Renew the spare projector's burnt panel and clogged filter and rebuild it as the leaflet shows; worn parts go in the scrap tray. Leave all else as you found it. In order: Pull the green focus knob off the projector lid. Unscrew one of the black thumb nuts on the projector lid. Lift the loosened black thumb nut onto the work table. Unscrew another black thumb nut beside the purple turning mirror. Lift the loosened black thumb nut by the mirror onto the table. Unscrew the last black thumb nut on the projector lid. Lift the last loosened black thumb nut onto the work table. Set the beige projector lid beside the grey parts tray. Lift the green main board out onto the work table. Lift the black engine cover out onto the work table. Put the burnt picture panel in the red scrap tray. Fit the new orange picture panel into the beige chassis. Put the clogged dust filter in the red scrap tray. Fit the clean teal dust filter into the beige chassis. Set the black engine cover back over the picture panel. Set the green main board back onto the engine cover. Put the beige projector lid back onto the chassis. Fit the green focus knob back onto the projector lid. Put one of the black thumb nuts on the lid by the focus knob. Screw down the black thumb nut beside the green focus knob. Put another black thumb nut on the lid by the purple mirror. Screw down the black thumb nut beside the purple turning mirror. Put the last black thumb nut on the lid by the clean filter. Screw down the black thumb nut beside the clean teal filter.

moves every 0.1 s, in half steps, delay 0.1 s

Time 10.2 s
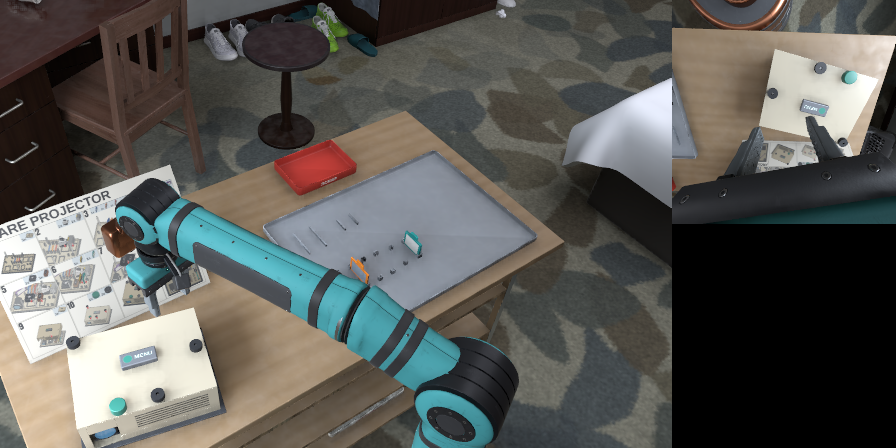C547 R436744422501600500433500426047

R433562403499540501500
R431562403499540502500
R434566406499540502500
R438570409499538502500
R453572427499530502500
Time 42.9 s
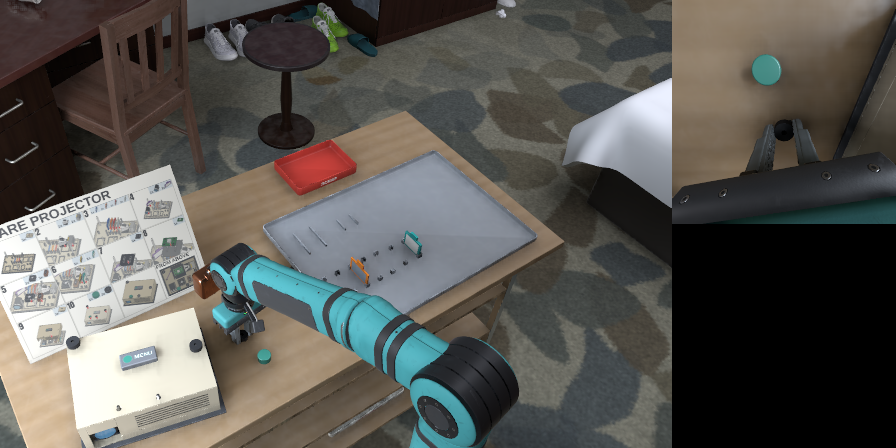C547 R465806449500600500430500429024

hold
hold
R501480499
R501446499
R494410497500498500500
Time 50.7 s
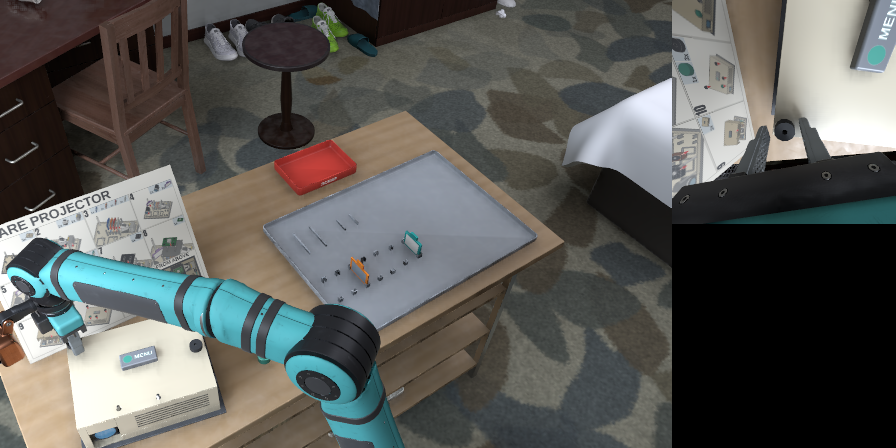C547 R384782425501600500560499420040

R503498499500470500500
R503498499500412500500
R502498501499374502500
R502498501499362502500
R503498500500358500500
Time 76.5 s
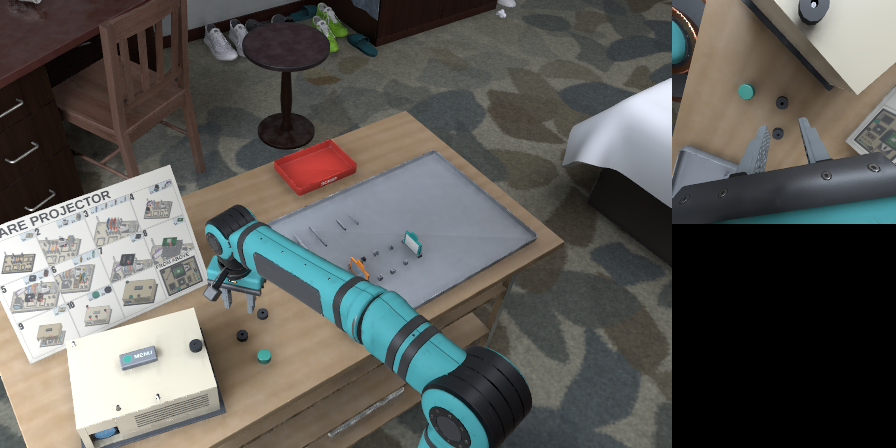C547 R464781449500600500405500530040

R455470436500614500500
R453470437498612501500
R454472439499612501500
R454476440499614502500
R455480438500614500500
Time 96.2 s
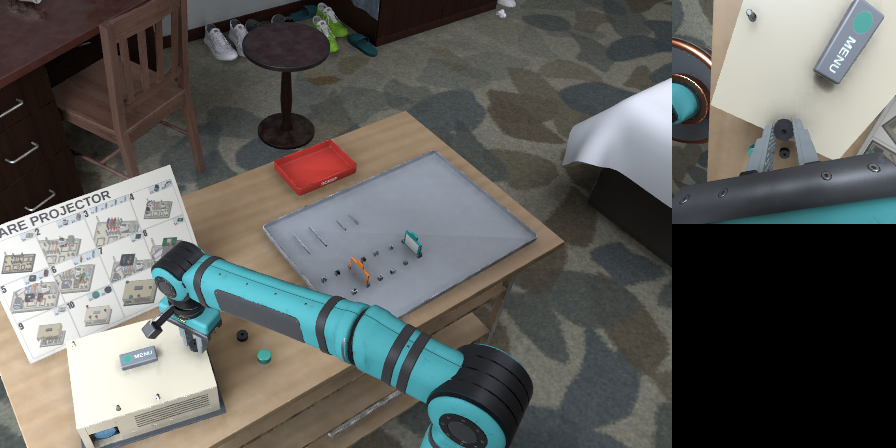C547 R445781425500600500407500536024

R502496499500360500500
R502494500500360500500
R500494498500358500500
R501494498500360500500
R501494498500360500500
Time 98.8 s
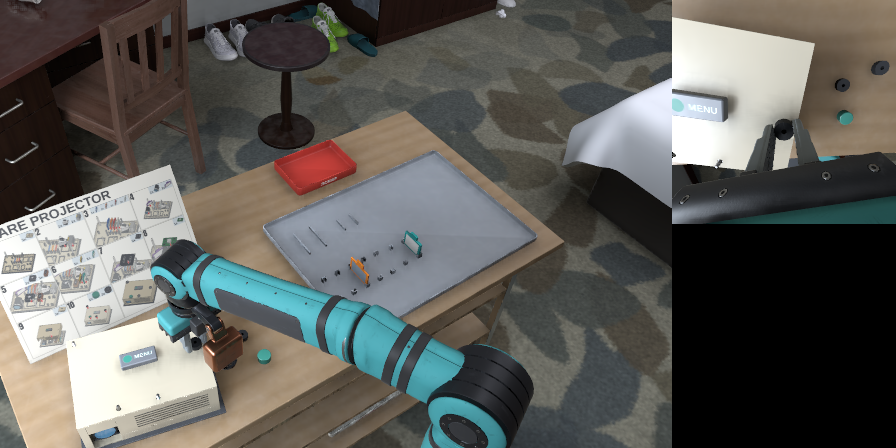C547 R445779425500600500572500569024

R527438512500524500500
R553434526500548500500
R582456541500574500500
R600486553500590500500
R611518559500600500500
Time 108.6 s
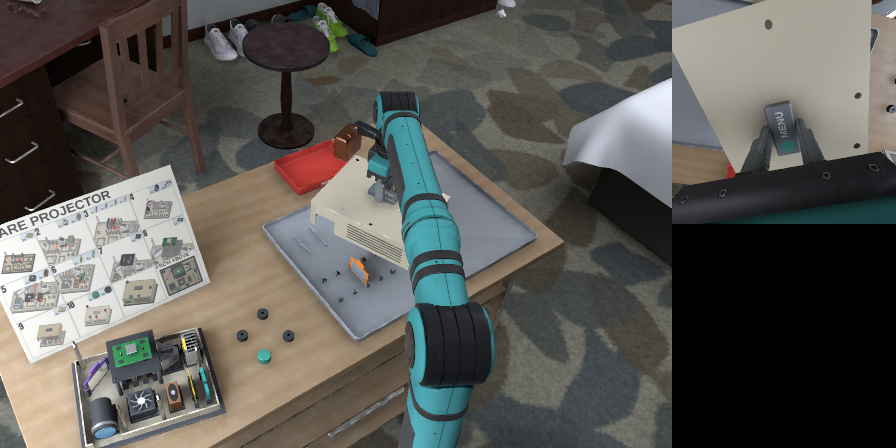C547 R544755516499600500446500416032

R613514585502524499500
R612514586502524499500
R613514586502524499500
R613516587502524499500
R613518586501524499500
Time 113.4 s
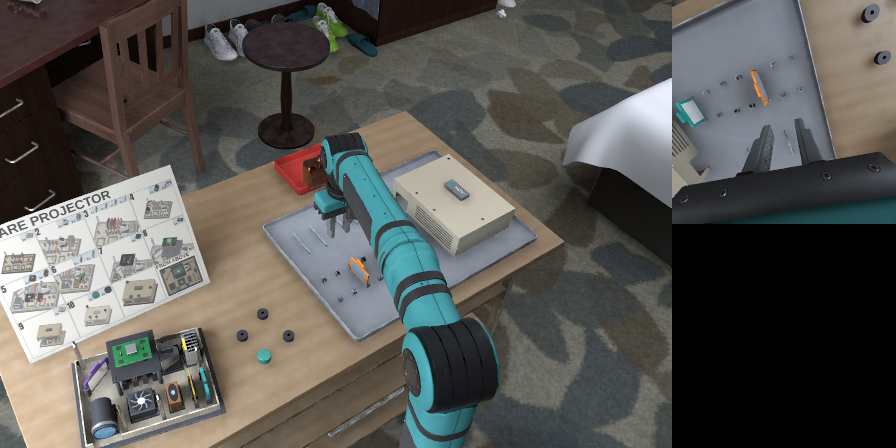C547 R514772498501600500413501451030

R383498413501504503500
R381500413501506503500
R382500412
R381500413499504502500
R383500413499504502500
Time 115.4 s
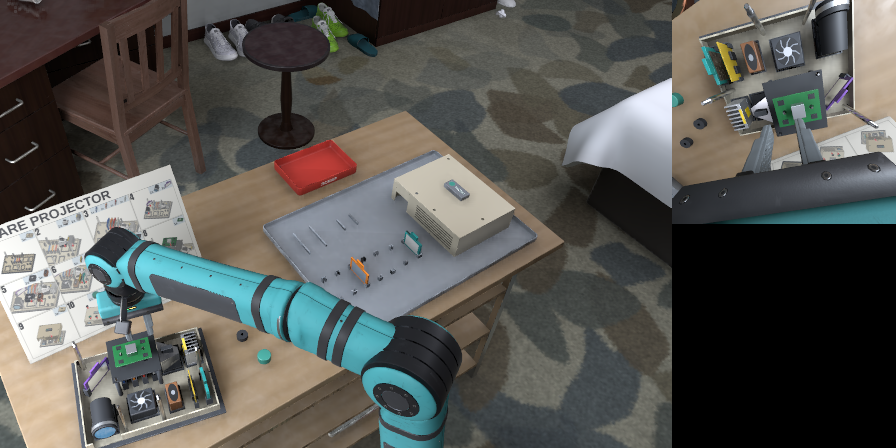C547 R416777427501600500407501463030

hold
hold
hold
hold
R500516500
R499532502
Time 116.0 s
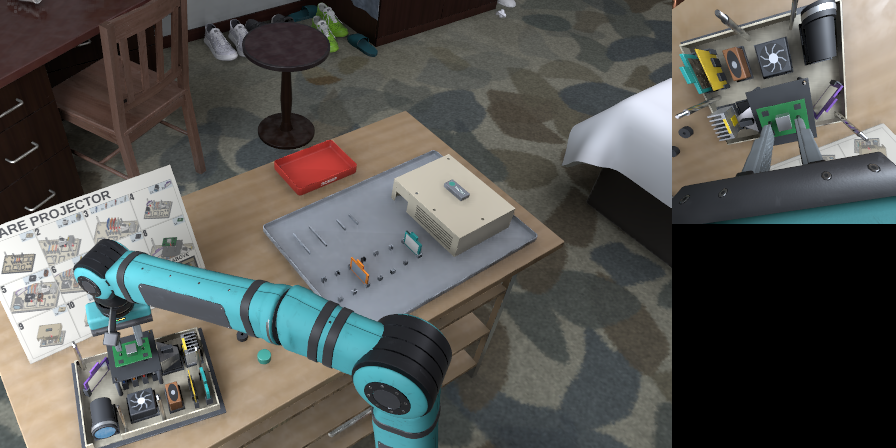C547 R412781425500600500407500463030

R500532500
R502518501
hold
hold
R502498501500500500479
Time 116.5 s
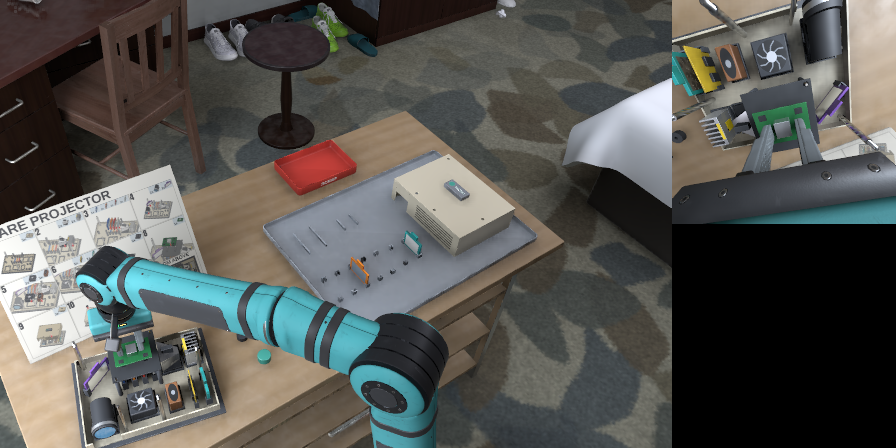C547 R412786425500600500407500463030

hold
hold
hold
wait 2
R501478498
R506458502500502500500
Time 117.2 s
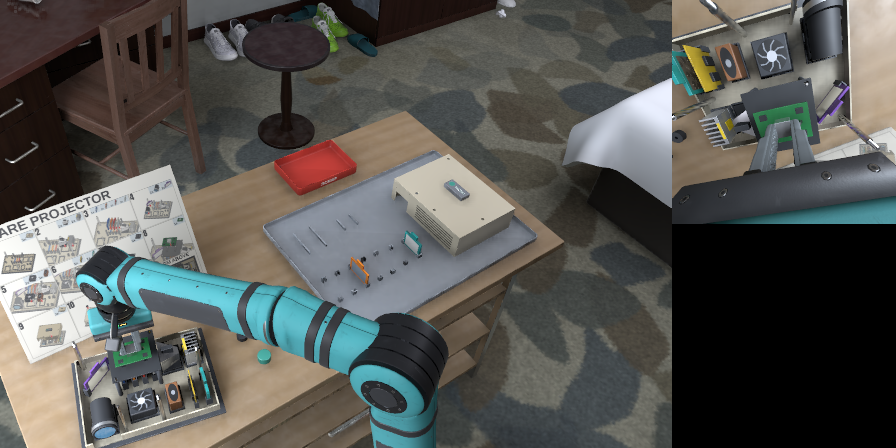C547 R412786425500600500407500463019

R520438519500512500500
R542434540500522500500
R560448563500534500500
R574472575500538500500
R577496582500542500500
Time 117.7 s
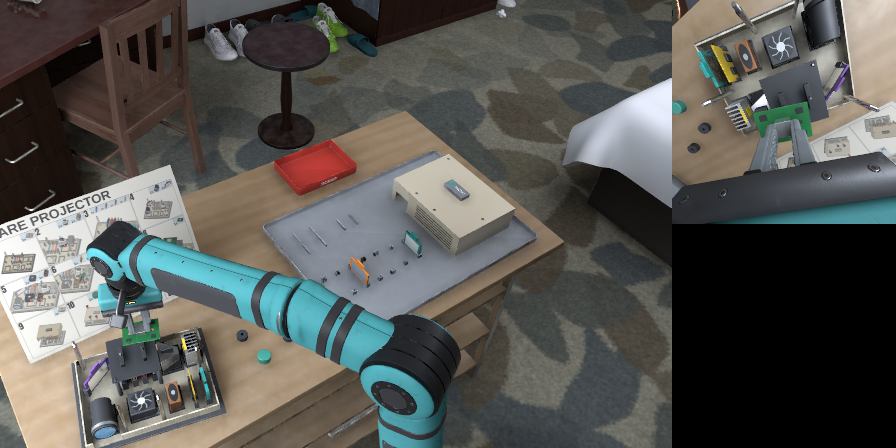C547 R419775432500600500403500476019

R579506582500542498500
R579510581502544498500
R579512581502544498500
R580512582502544500500
R580516582502542500500
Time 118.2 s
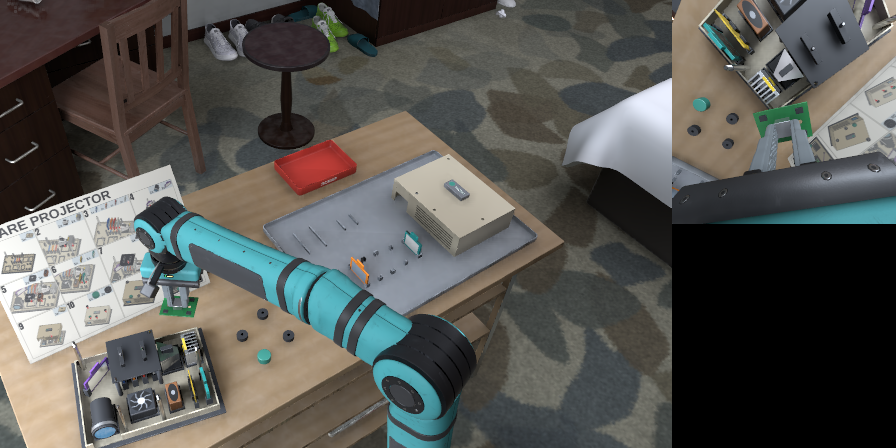C547 R435776449500600499400500508019

R577530582502542500500
R575548578502540498500
R562576563500534498500
R546598547499524498500
R527610527502514499500
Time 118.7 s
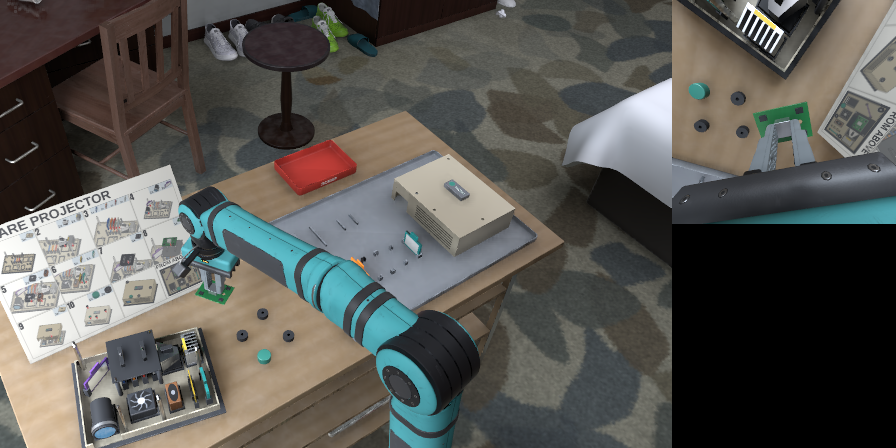C547 R450786465500600499407500536019

R513606512
R505580502
R501552497
R501526497
hold
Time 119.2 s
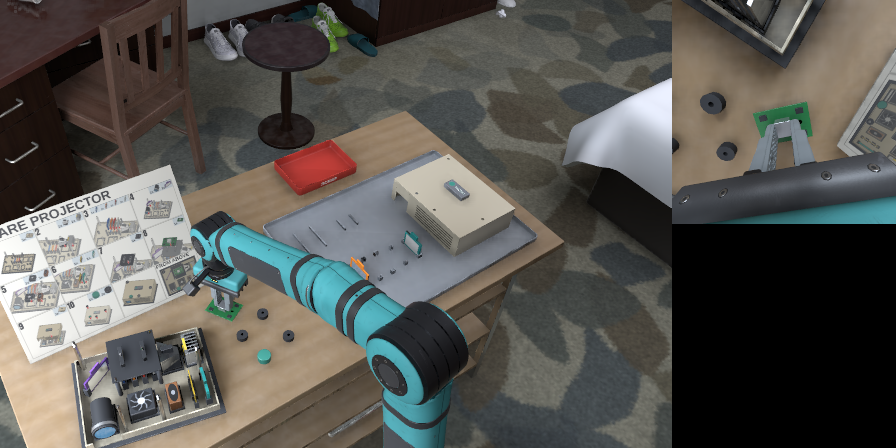C547 R452805468500600500408500540019

hold
hold
R500500500500500500511
hold
hold
R501496497
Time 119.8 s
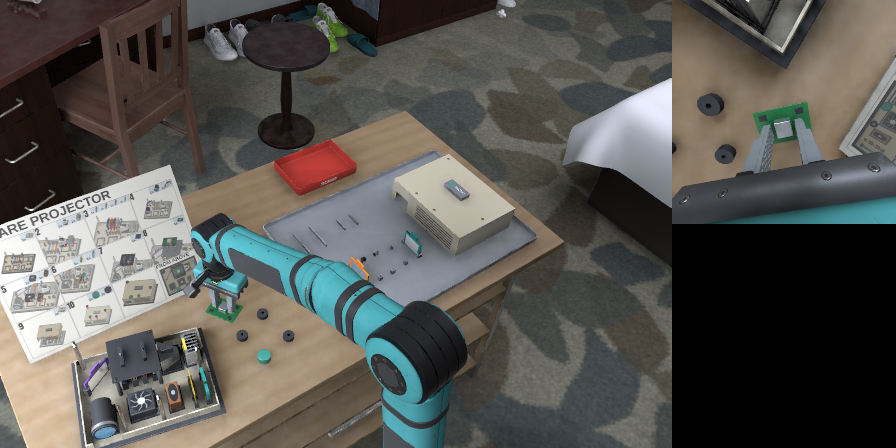C547 R452805468500600500408500540030

R501480497
R500450496
R489422485500494500500
R472408466500484500500
R451414447500472500536
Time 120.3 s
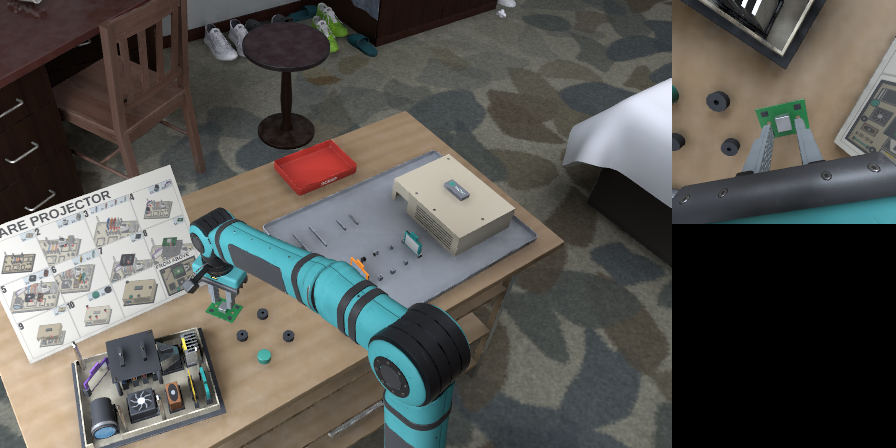C547 R452799468500600500408500539030

R436430431500464500500
R429448423500460500500
R427464419500458500500
R427470418498458500500
R426474416498458500500
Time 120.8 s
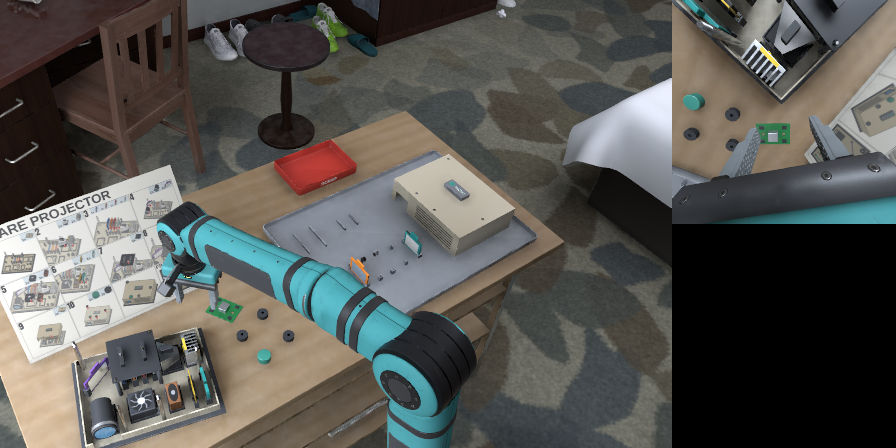C547 R439785454501600501401500515066

R426476418498458502500
R425476418500458502500
R427478418500458502500
R428482417498458500500
R433496425498462500500
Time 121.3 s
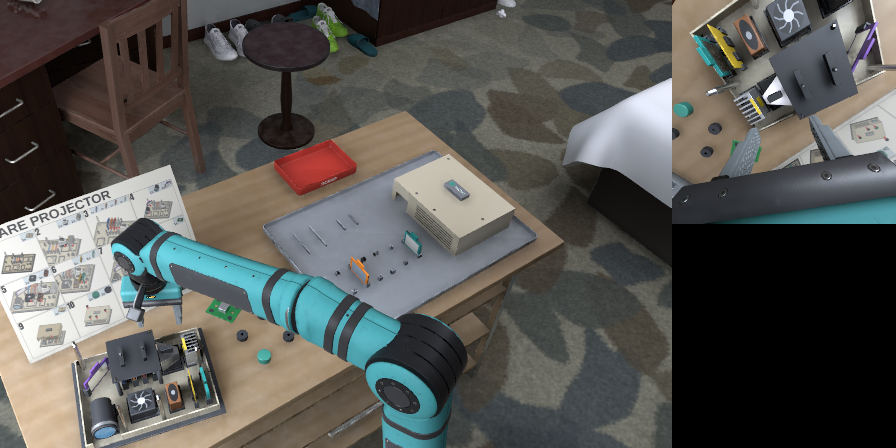C547 R423780437500600501401500484066

R444516438498468502500
R462526458499478502500
hold
R495506492
hold
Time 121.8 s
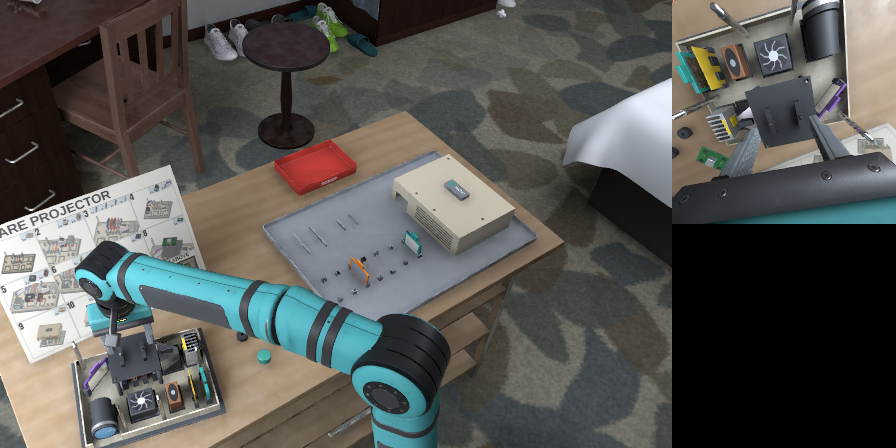C547 R412783425500600500407500463066

hold
R501514498
R501526498
R501538498
R503536499
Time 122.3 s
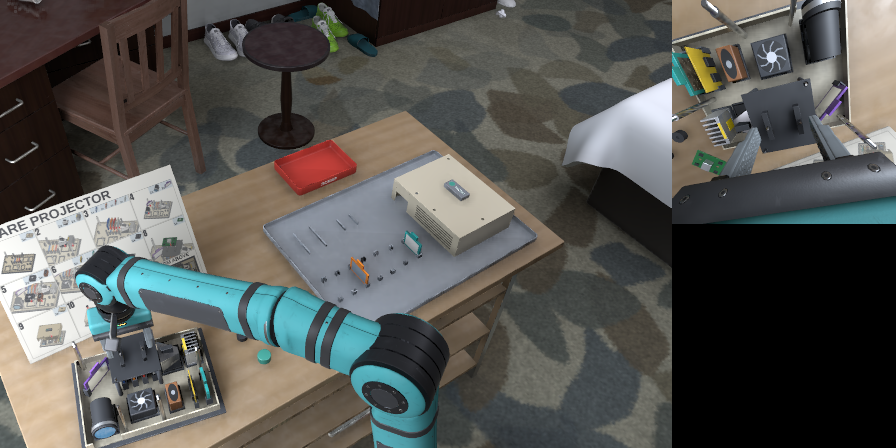C547 R412786425500600500407500463066

R503524499
R503512499
hold
hold
R502498501500500500473
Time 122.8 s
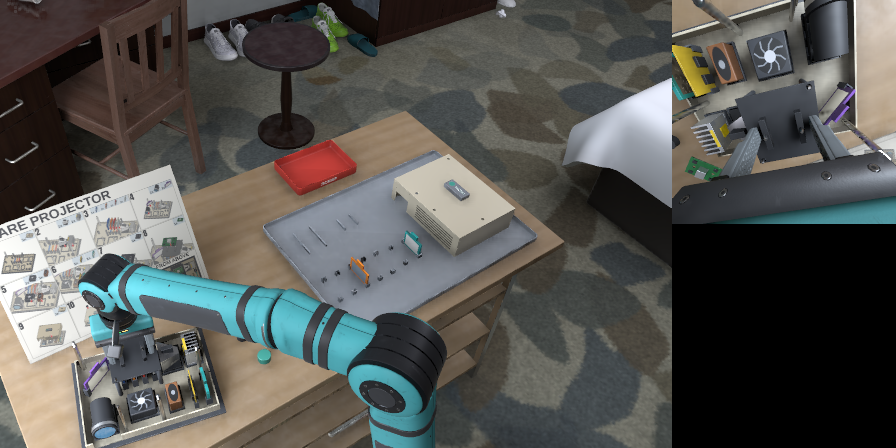C547 R412790424500600500407500463066

hold
hold
hold
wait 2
R501476498
R506452502
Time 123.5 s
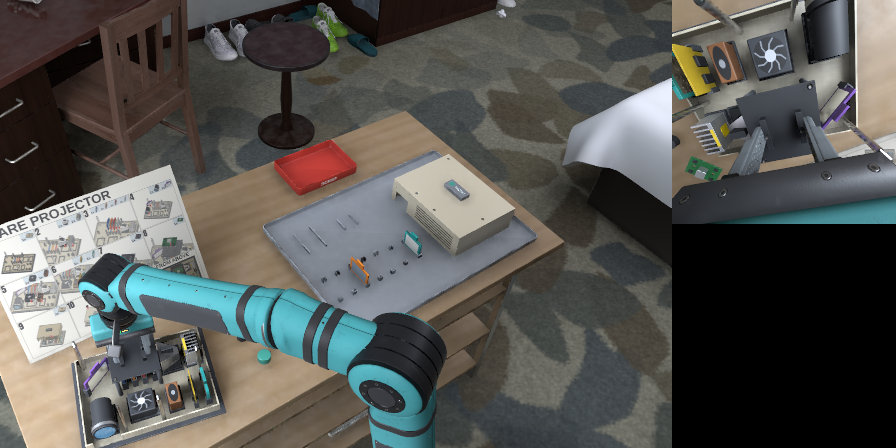C547 R412790425500600500407500463051

R526428521
R553422547
R581434573
R597456588
R604476595
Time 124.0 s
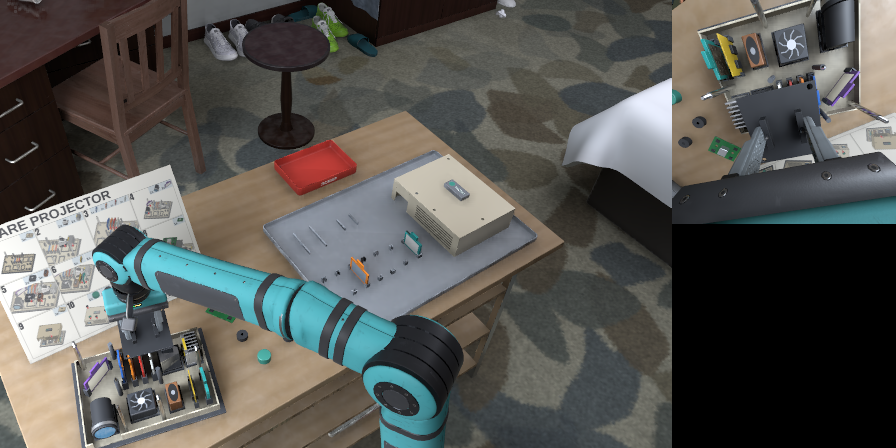C547 R421777433500600500407499463051

R606486596
R606490597
R605490599
R601490604
R598490607
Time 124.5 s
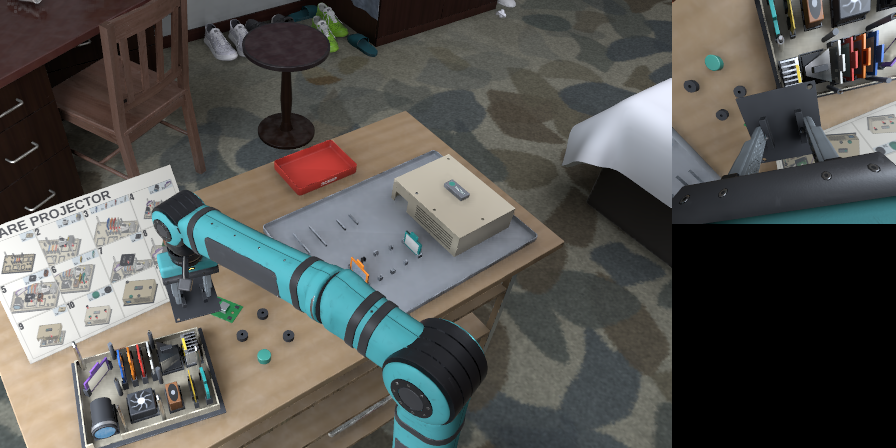C547 R442774453499600499407499463051

R589490612
R580492619
R566494627
R550504629
R536532622
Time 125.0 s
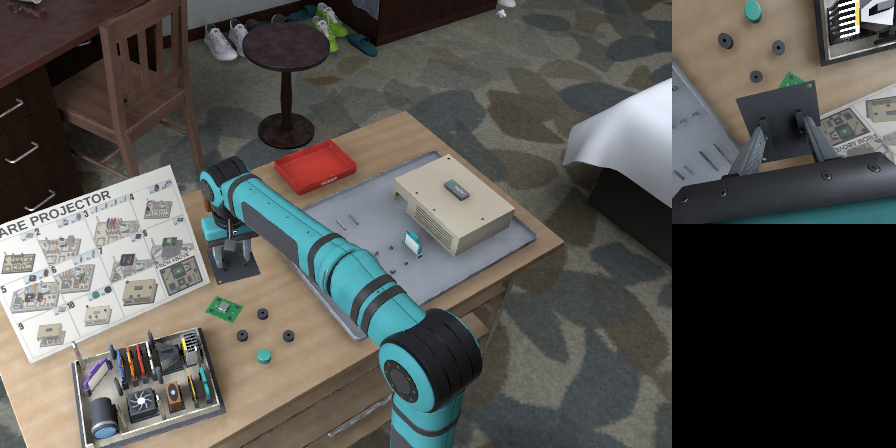C547 R459773478499600499407499463051

R526566605
R515602570
R508622540
R503628514
R501618503
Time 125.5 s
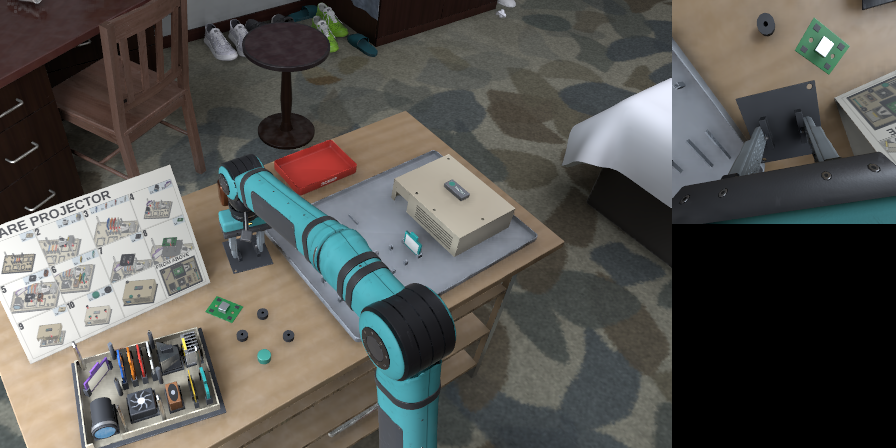C547 R464790496500600500407500463051

R501590498
R501558498
R501528498
hold
hold
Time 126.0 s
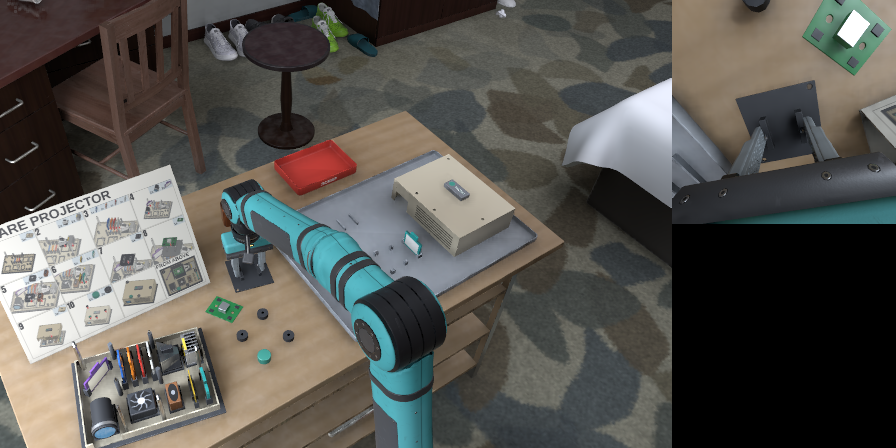C547 R464806496500600500407500463051

hold
R501500498500500500515
hold
hold
hold
R500480496
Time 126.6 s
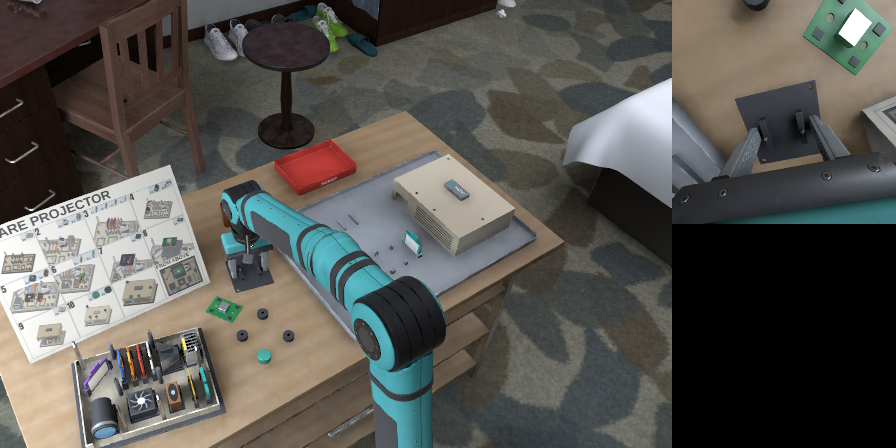C547 R464807496500600500407500463066

R500450496
R502418484
R506400462
R511408429500500500460
R515430401500500500460
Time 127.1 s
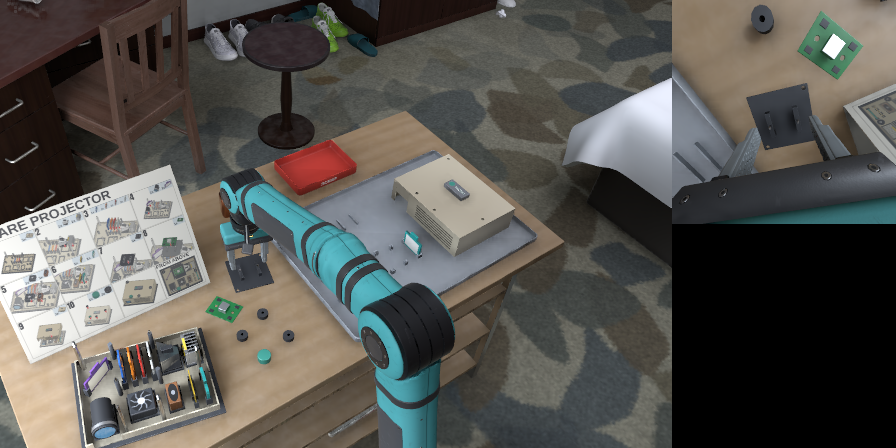C547 R464794493500600500407500463066

R514456381500500500460
R507476372500500500475
R491486370
R470490374
R445490382
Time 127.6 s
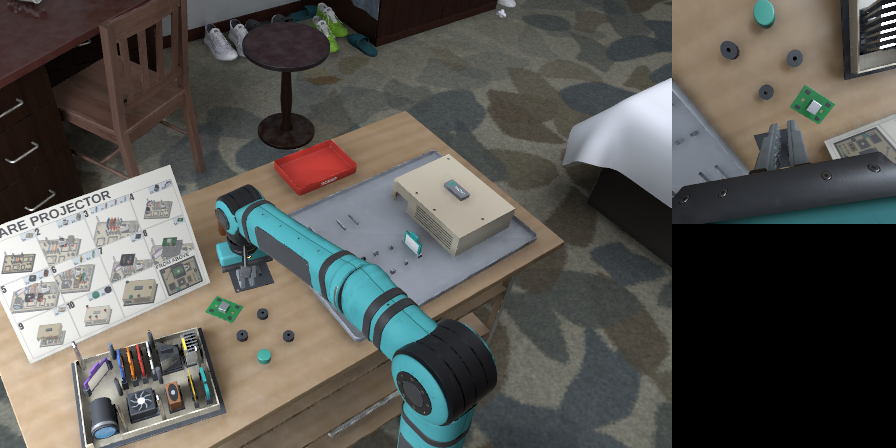C547 R465786468500600501407500463011

R426490394
R409492402
R401492412
R394492420
R389490426
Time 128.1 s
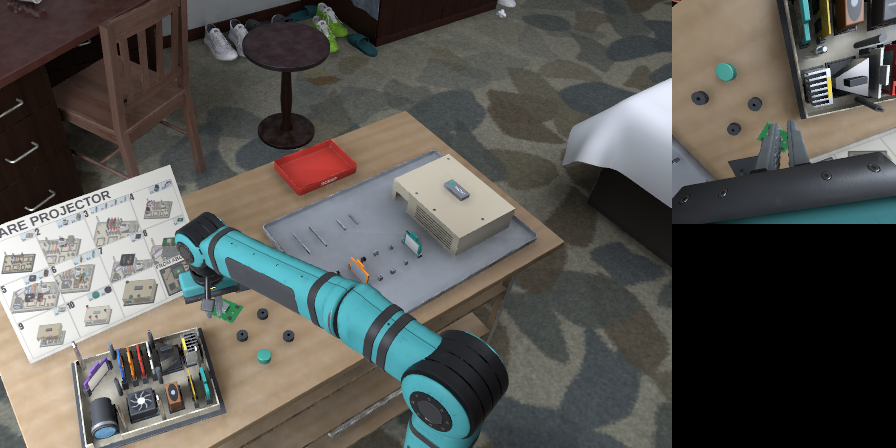C547 R448785447500600501407501463011

R386490429
R383492432
R383494432
R383500432
R395512439
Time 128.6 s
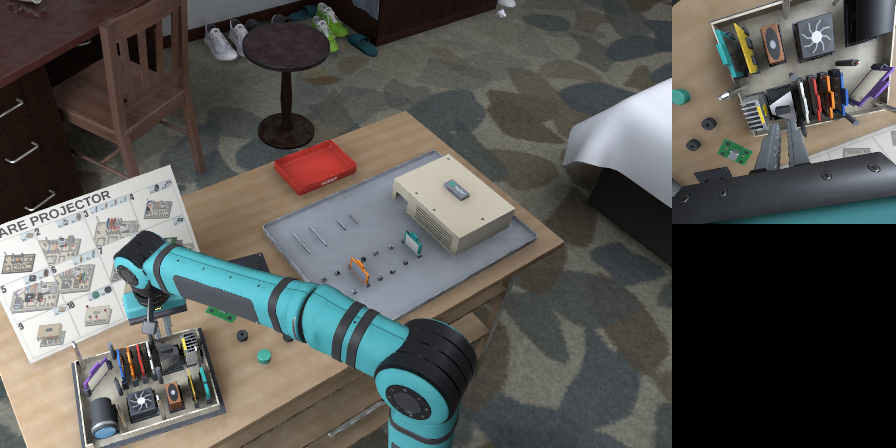C547 R424783432501600501407501463011

R416530452
R443534469
R470524484
hold
hold
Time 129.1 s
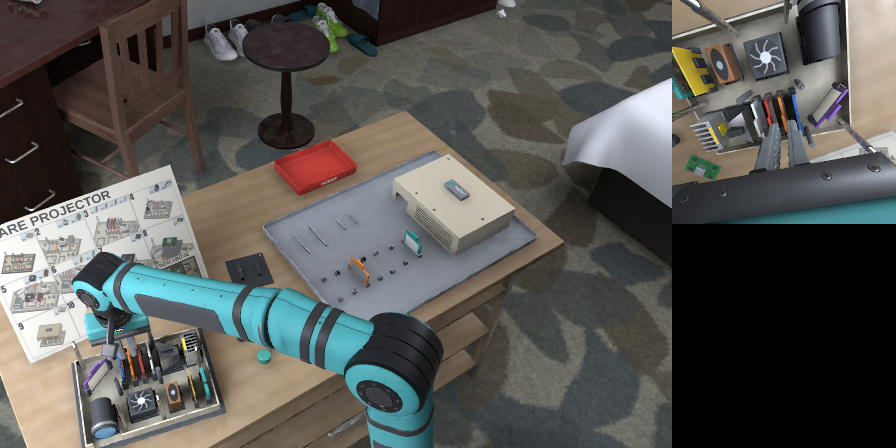C547 R410789424500600500407501463011

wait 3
R502498501
hold
hold
R501520503
R501538503
R501540503
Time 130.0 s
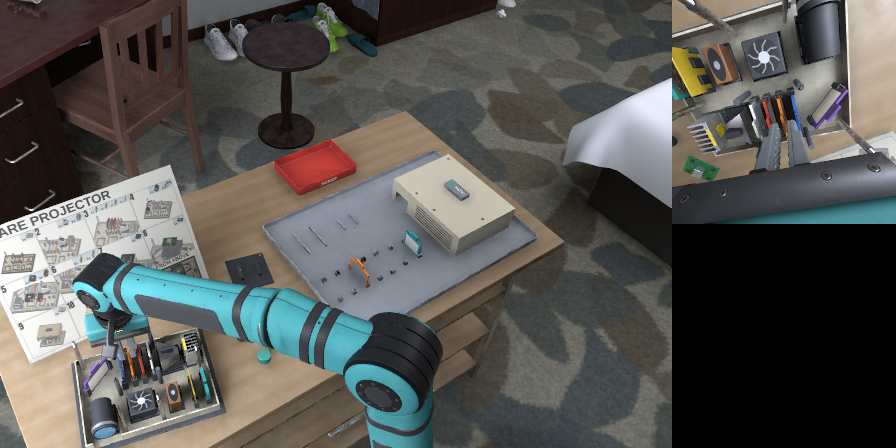C547 R410790424500600500407500463011

hold
R503504499
hold
R503498499500500500489
hold
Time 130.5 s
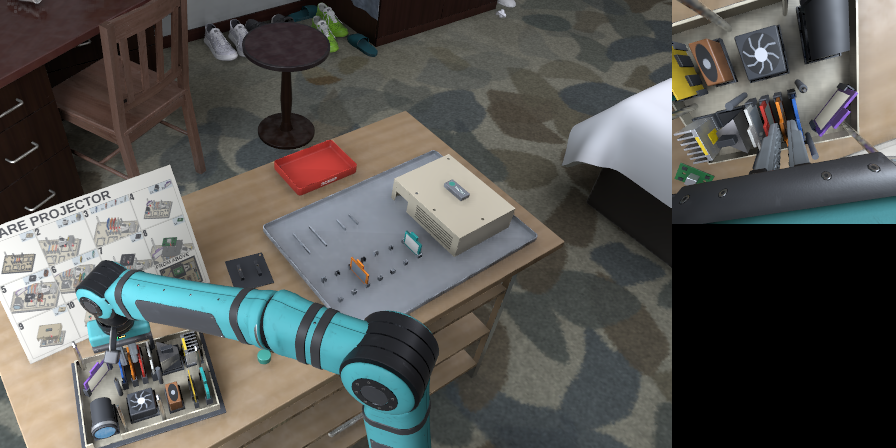C547 R410795424500600500407500463009

hold
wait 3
R500474500
R500448500
R502410501
R506384502
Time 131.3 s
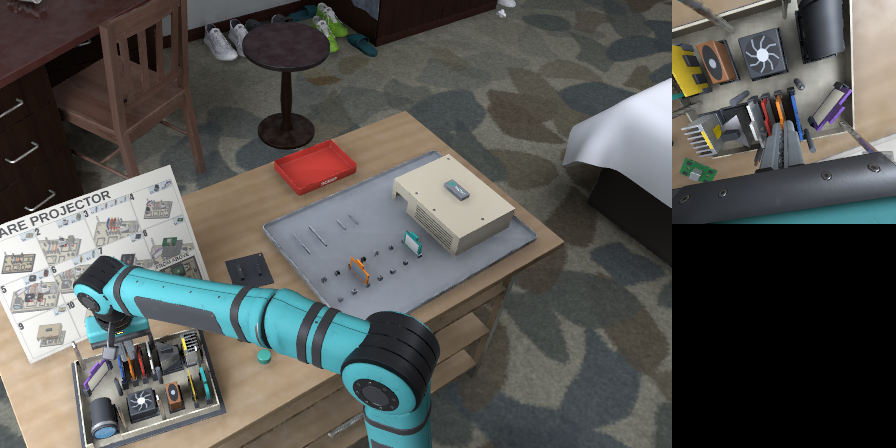C547 R410790424500600500407500463003

R519372518499500502500
R535376537499502504500
R557402563497504507500
R575428583496506509500
R587460597496506509500
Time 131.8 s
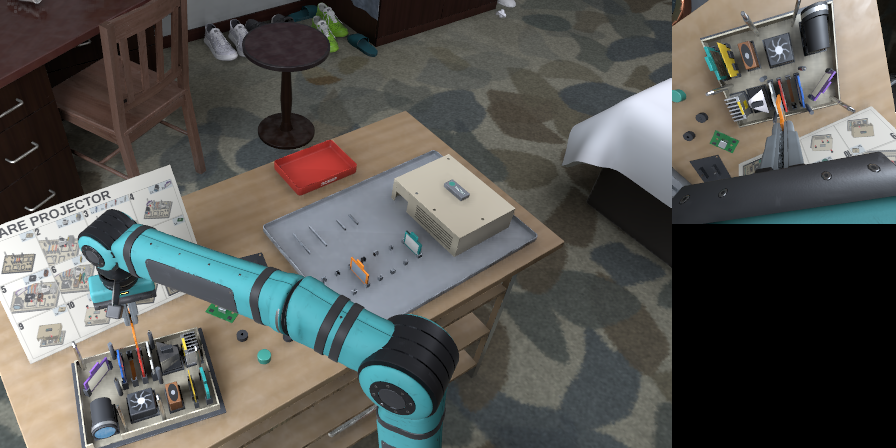C547 R416766431497600499406497465003

R591480604497506509500
R593490608497506509500
R591494610497506509500
R587494612499506510500
R582494615499506510500
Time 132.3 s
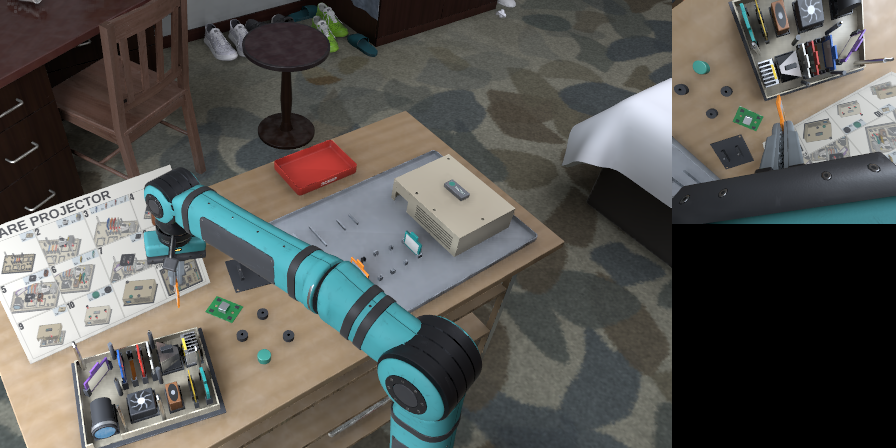C547 R435762454489599496406489469003

R577494619499508510500
R573494621498508512500
R570494623498508512500
R566494625499506512500
R563494627499506510500
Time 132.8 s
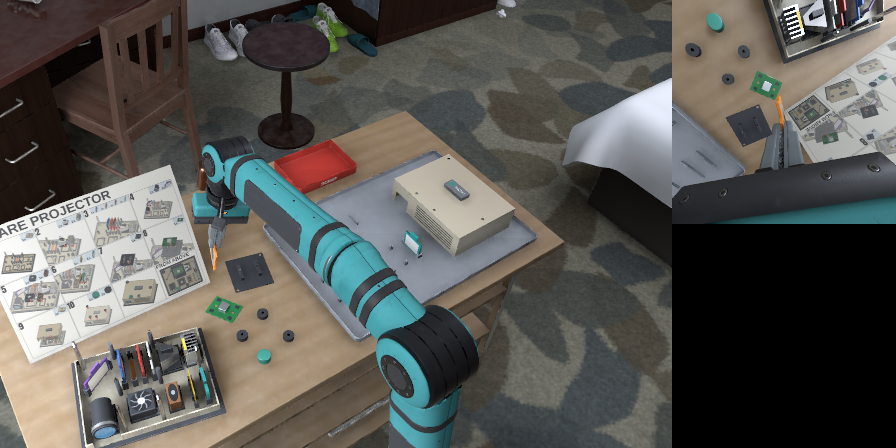C547 R450761479480598494405480475003

R561496630497506510500
R557494630498508510500
R557494629498508510500
R556492628499508512500
R556494629499506512500
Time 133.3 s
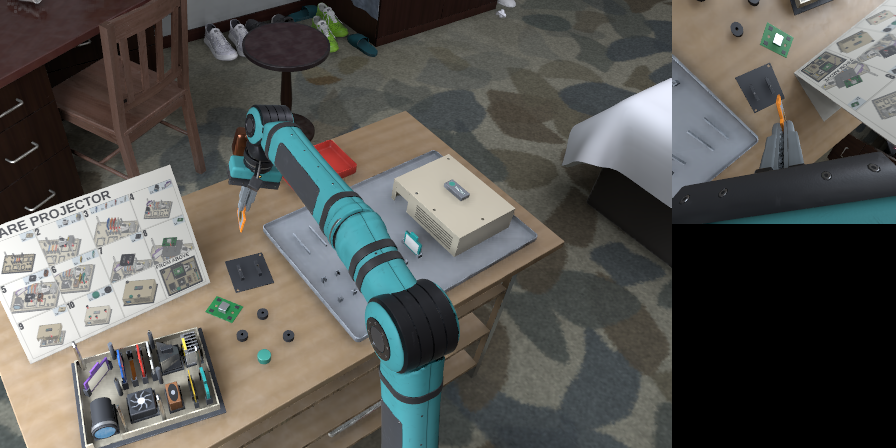C547 R463760507473596493406472480003

R555494630500508512500
R553494631500508510500
R553492630500508510500
R554492629498506512500
R556492629498506512500
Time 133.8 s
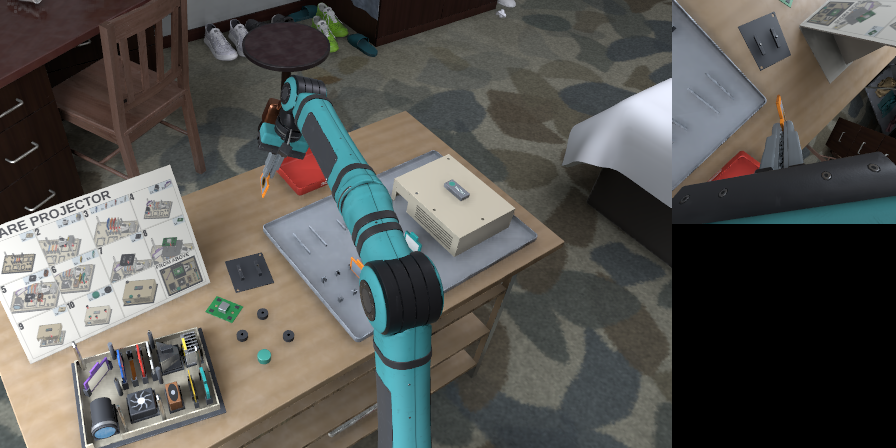C547 R474759536464593494408464485003

R555492630498506512500
R554492629500508512500
R553494628500508512500
R554500628500508512500
R552512625499506512500
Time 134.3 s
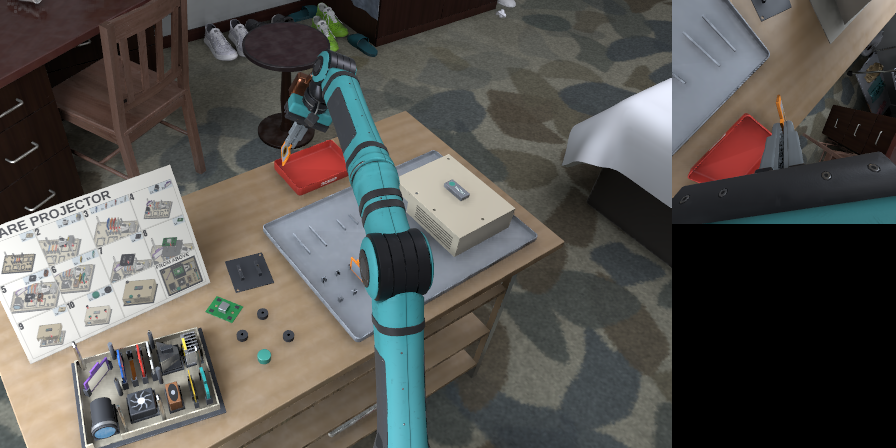C547 R486758564456590495411456490003

R545544609499506510500
R536578588499504508500
R521610554
R512626527502502502500
R506634506
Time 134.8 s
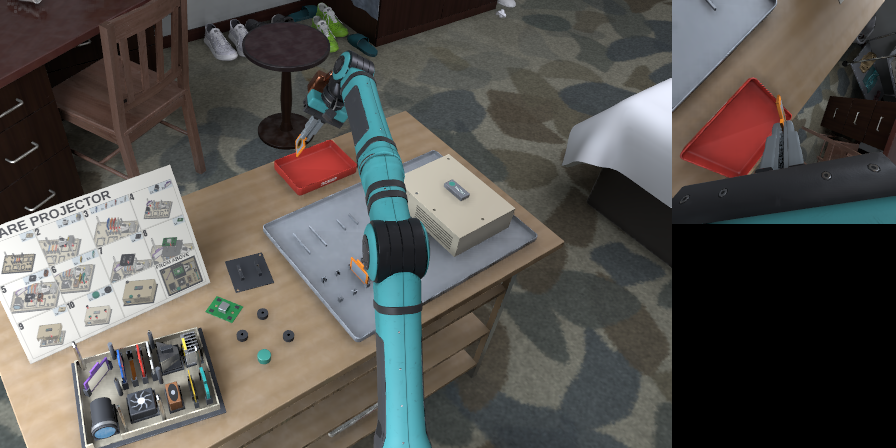C547 R494773584450587495414450493003

R502628498
R502604496
R500572498
R500536498500500500500
hold
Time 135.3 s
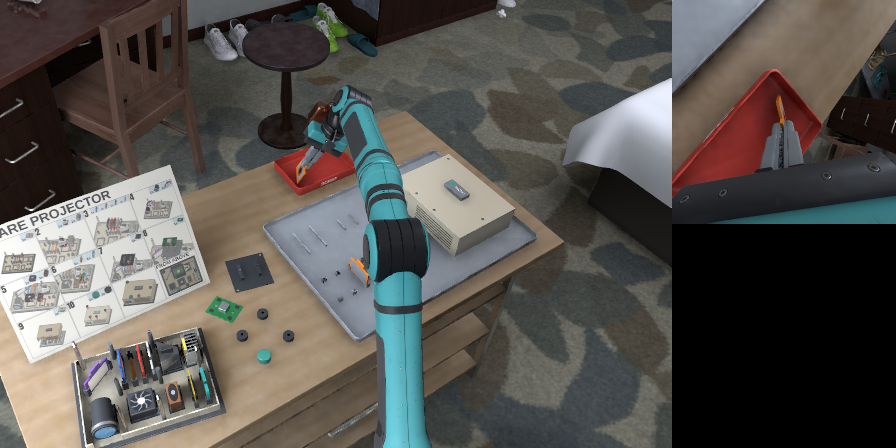C547 R494796585450587496414450494003

R500500496
hold
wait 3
R500496494
hold
hold
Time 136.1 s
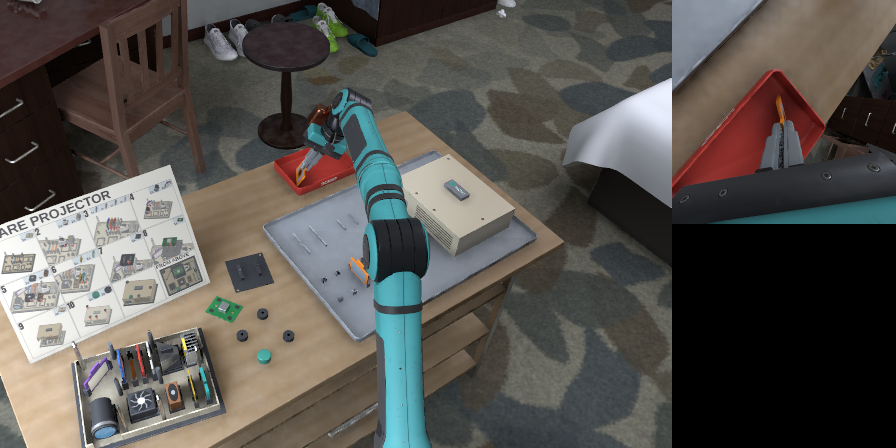C547 R494797584450587496414450494003

hold
hold
R500496498500500500540
R500496498500500500540
R500496498500500500538
hold
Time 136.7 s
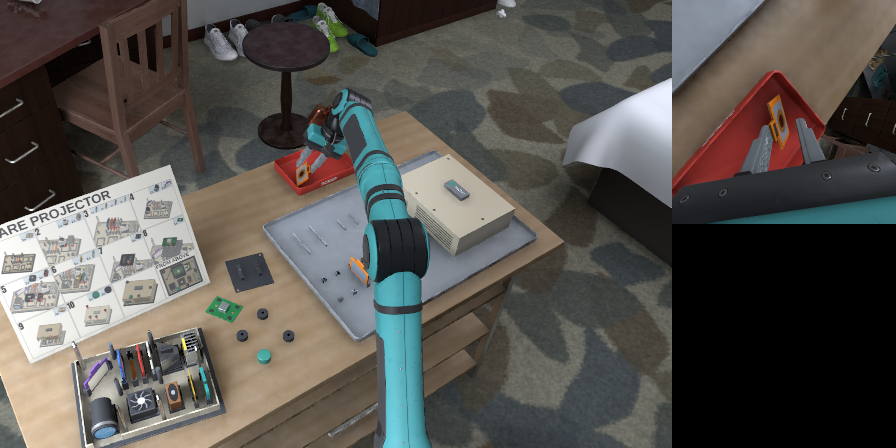C547 R494797584450587496414450494042

hold
hold
R503480492500500500462
R505452486500498498500
R515430463502494494500
R527428430503488488500
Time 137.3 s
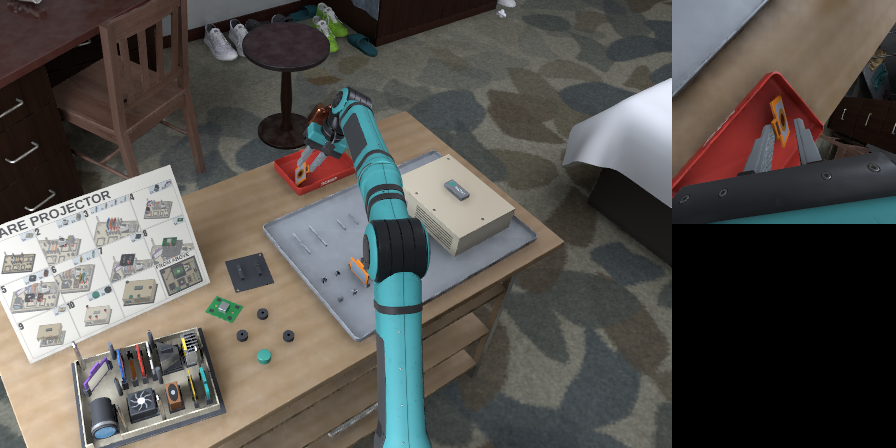C547 R494795583450587495414450494017

R540446399503484484500
R549464380502480482500
R553482374503478480500
R553492373503478478500
R553496372504478478500
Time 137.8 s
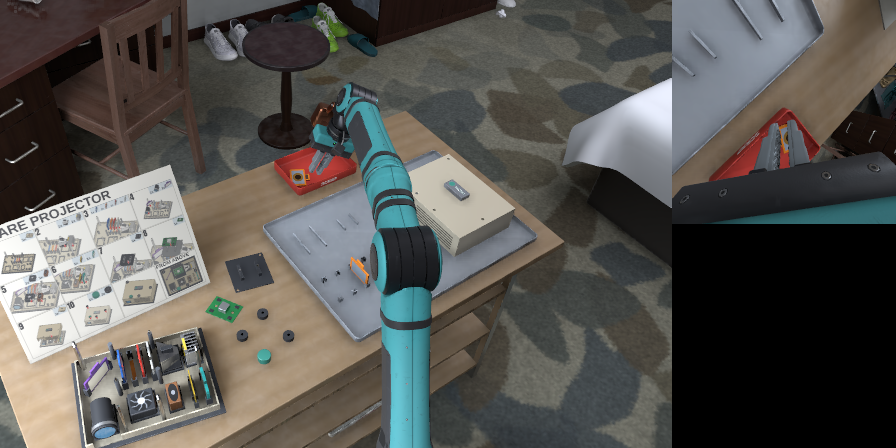C547 R502784564460591492410460483011

R554496371505478479500
R554496371506478479500
R554496372506478479500
R554496373507478479500
R554496375508478479500
